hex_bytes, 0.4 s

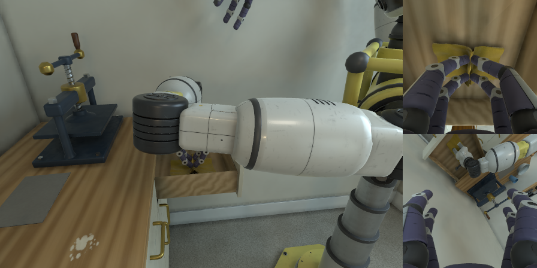R 87 -10 1030, -56 82 -9, -41 -37 -84, 202, tips 29 -117 235, 29 116 235, -29 116 235, -29 -116 235. L -49 623 932, 0 100 0, 99 0 11, 1, tips 30 14 235, 29 -12 236, -29 -13 236, -29 12 236. Camera 1350, -1 46 89, 100 1 0

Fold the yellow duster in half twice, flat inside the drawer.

80080080080080080000080080080080080080080080080080080080081B8954E568B7F47E6FFE800800800800800800800800800800800800
